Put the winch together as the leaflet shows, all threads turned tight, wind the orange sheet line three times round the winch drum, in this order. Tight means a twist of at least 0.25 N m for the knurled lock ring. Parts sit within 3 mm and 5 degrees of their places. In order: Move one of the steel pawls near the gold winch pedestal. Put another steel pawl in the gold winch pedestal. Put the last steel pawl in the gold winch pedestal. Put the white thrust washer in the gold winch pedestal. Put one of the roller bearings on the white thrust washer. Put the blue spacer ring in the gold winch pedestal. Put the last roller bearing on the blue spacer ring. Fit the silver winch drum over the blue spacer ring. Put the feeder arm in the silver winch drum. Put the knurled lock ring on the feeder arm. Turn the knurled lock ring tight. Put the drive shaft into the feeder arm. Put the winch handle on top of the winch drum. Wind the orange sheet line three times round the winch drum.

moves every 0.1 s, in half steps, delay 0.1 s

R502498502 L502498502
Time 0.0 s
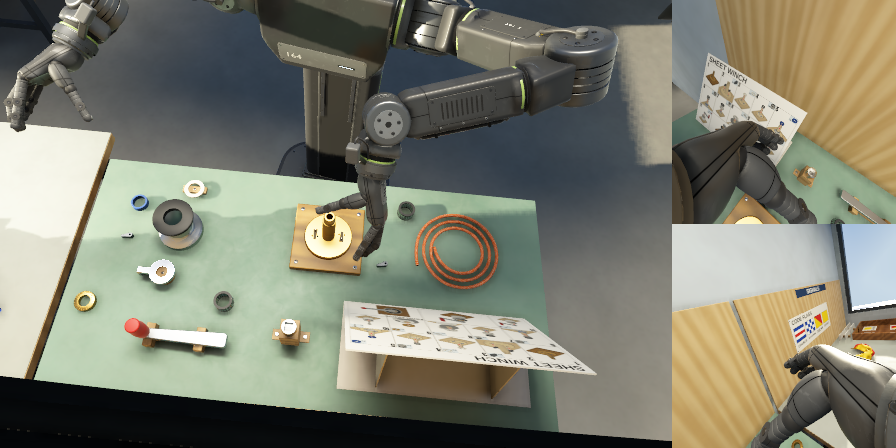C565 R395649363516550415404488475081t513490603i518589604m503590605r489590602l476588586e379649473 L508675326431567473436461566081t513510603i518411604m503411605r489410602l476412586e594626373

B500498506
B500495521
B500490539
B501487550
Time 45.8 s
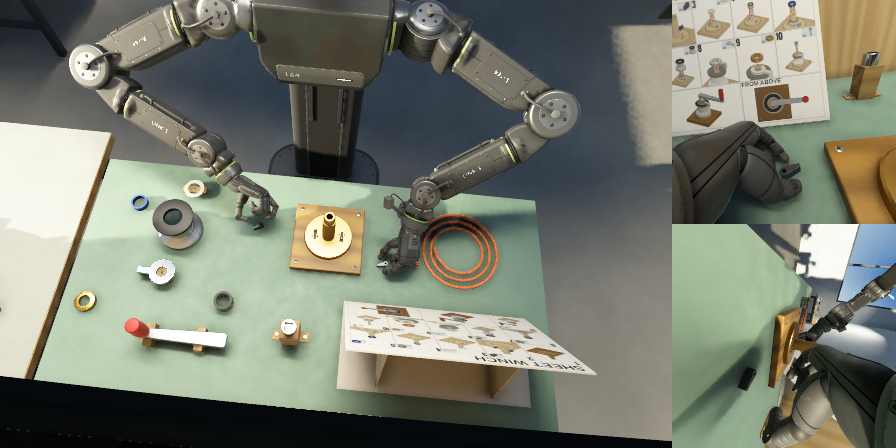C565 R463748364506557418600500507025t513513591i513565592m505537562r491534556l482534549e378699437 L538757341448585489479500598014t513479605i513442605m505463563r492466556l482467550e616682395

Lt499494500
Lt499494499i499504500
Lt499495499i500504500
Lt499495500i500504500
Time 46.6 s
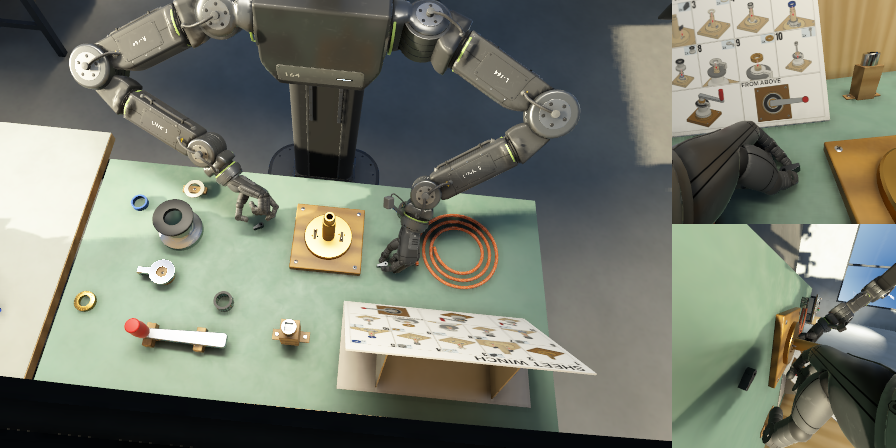C565 R463748364506557418600500507025t513513591i513565592m505537562r491534556l482534549e378699437 L538757341448585489479500598000t513469605i513450606m505463563r492466556l482467550e616682395

Lm500500498r500500498l500500498
Lm500500497
Lr500500498
Lm500500498l501499499
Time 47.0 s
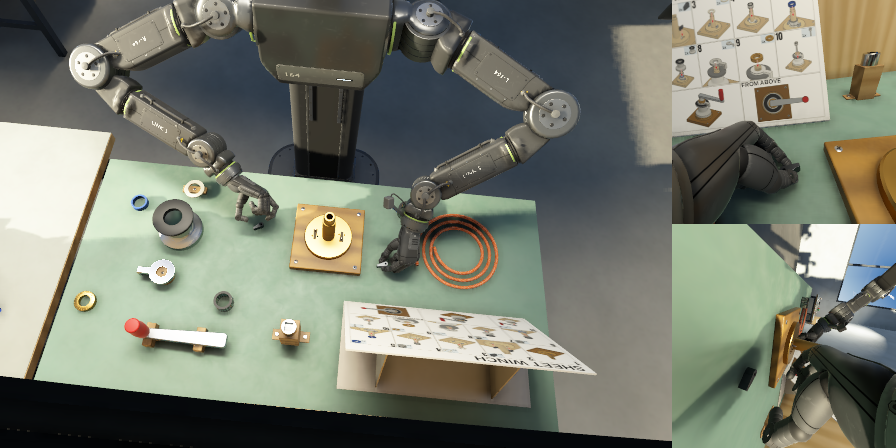C565 R463748364506557418600500507025t513513591i513565592m505537562r491534556l482534549e378699437 L538757341448585489479500598000t513469605i513450605m505463560r492466553l482467548e616682395

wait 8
L500494500
L500484502
L500464502500502500500
L500438502500506500500
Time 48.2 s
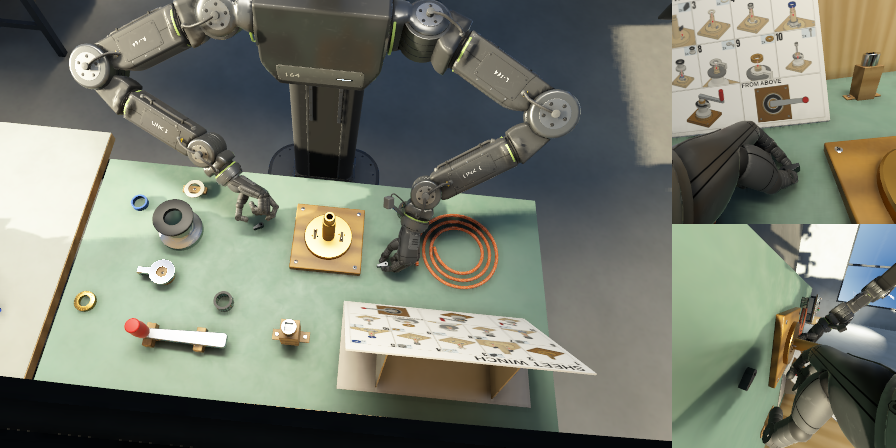C565 R463748364506557418600500507025t513513591i513565592m505537562r491534556l482534549e378699437 L538756341448585489479500598000t513469605i513450605m505463559r492466553l482466548e616681395

L500410500500514500500
L500388500500522500500
L498374500500528500500
L498366500500532500500
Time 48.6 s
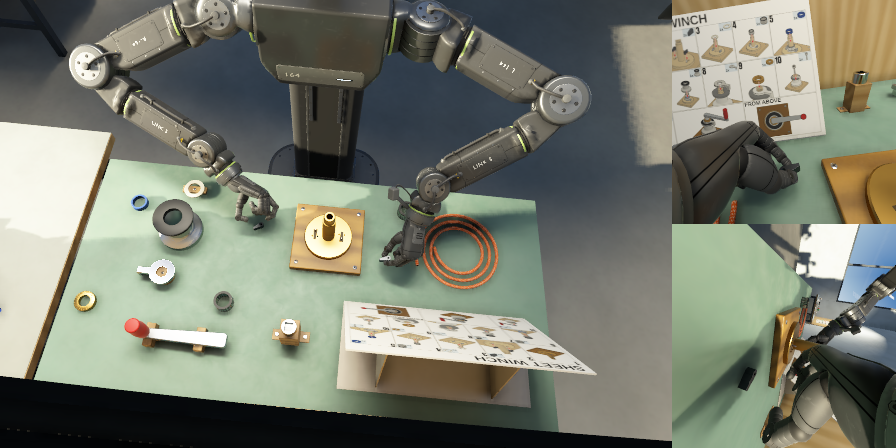C565 R463748364506557418600500507025t513513591i513565592m505537562r491534556l482534549e378699437 L538742341448585493487500599000t513469605i513450605m505463559r492466553l482466548e620674401

L500372498500536500500
L500382498500540502500e517466534
L498400498500544502500
L498422498500546502500
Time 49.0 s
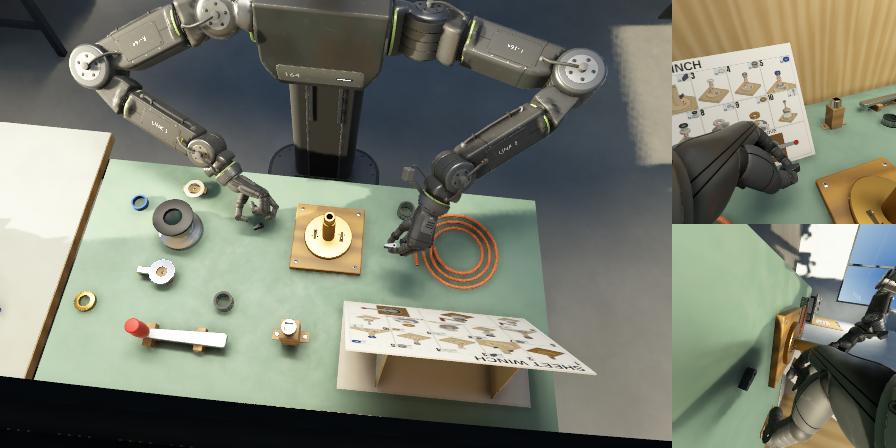C565 R463747364506557418600500507025t513513591i513565592m505537562r491534556l482534549e378699437 L538722341448585504507500600000t513469605i513450605m505463559r492466553l482466548e623667406

L498444498498548500500
L498464498498548500500
L498484498500548500500
L498500498500548502500
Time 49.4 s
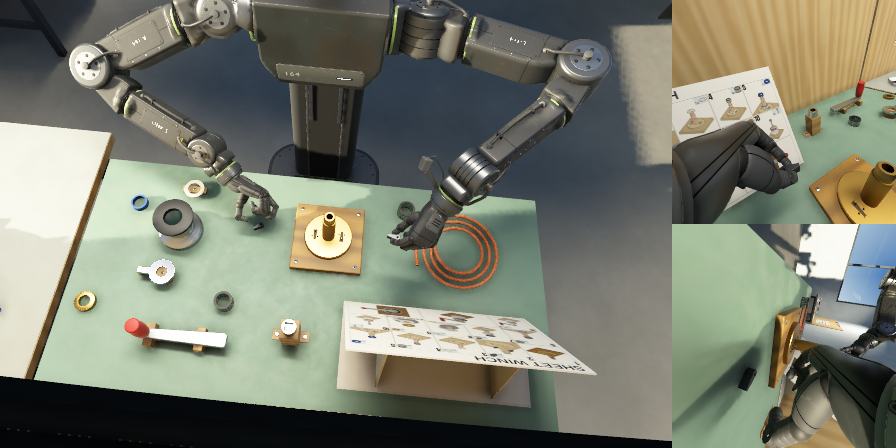C565 R463748364506557418600500507025t513513591i513565592m505537562r491534556l482534549e379699437 L538713341450585517533500594000t513469605i513450605m505463559r492466553l482466548e623665405

L496520498500548502500
L496538496500548502500
L496562498498546500500
L498588498498544500500
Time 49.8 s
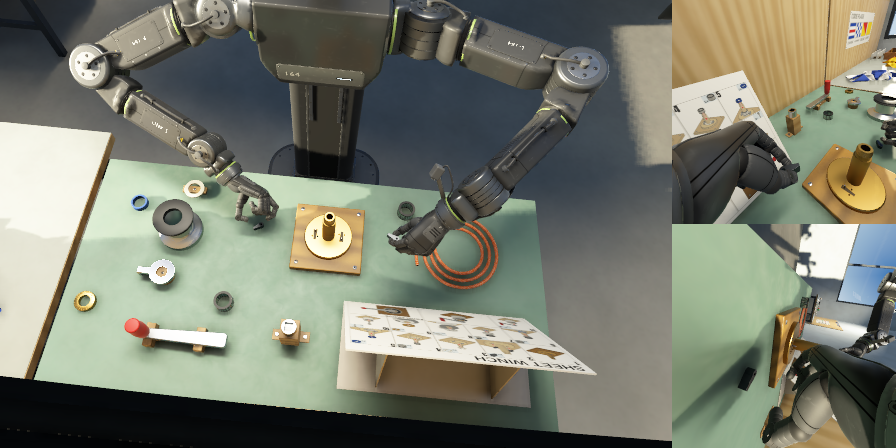C565 R463748364506557418600500507025t513513591i513565592m505537562r491534556l482534549e379699437 L538717341456585530557500582000t513469605i513450605m505463559r492466553l482466548e620667400

L498608498498540500500e469544451
L498622500500536500500e463552449
L498626500500532500500e461554451
L498626500498530500500e459560455
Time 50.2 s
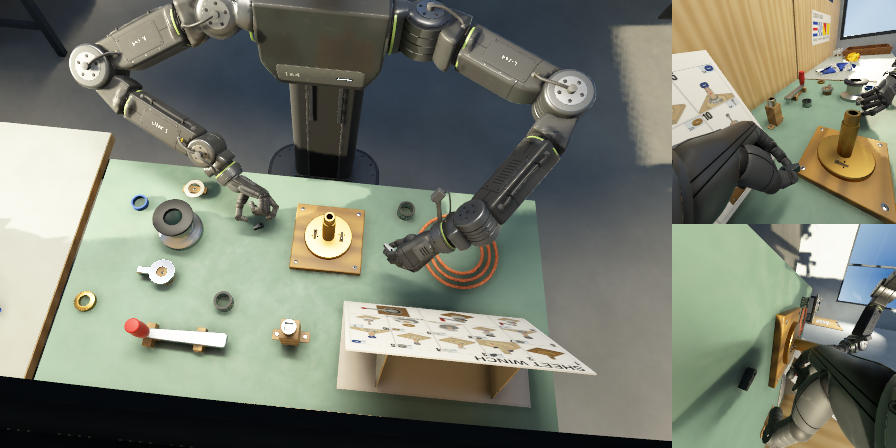C565 R463748364506557418600500507025t513513591i513565592m505537562r491534556l482534549e378699437 L538734340464585540574500567000t513469605i513450605m505463559r492466553l482466548e614675392

L498608500498524500500e461552461
L498580502498516500500e472542475
L498552502
L500536502498504500500
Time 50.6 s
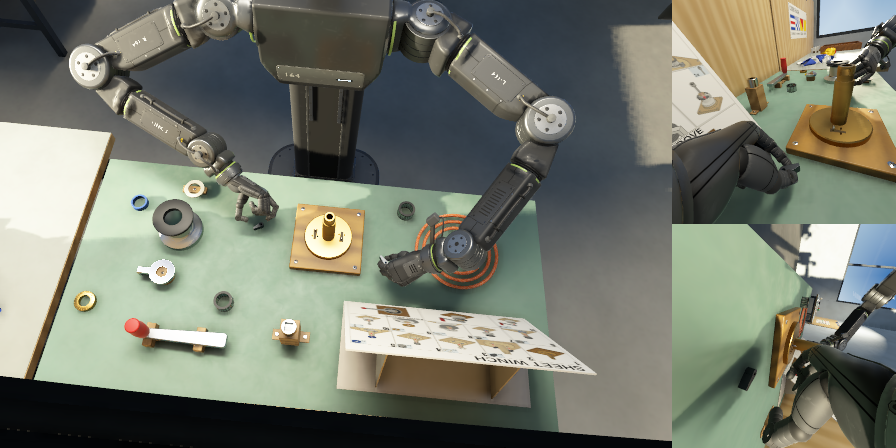C565 R463748364506557418600500507025t513513591i513565592m505537562r491534556l482534549e378699437 L538751340469584544582500557000t513469605i513450605m505463559r492466553l482466548e609683387

L500528502
L500526502
L500518500
L500510502
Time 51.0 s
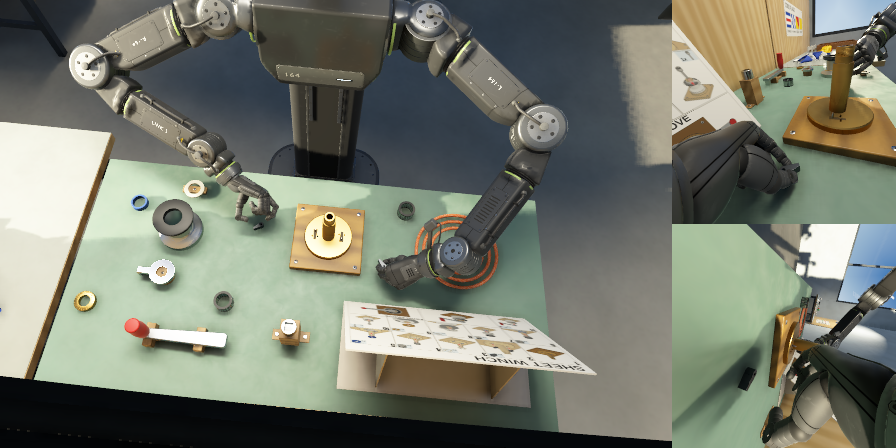C565 R463748364506557418600500507025t513513591i513565592m505537562r491534556l482534549e378699437 L538756340470585544583501556000t513469605i513450605m505463559r492466553l482466548e608685386

hold
L500500502
hold
hold
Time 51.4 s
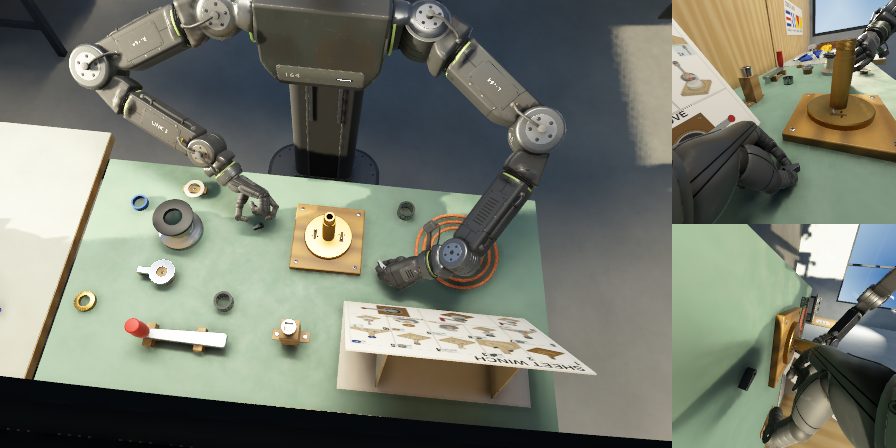C565 R463748364506557418600500507025t513513591i513565592m505537562r491534556l482534549e378699437 L538757340470585544583501556000t513468605i513450605m505463559r492466553l482466548e608686386

Lt500498499i500502499
Lt500499500i500501500
Lt500501500i500499500
Li500499500
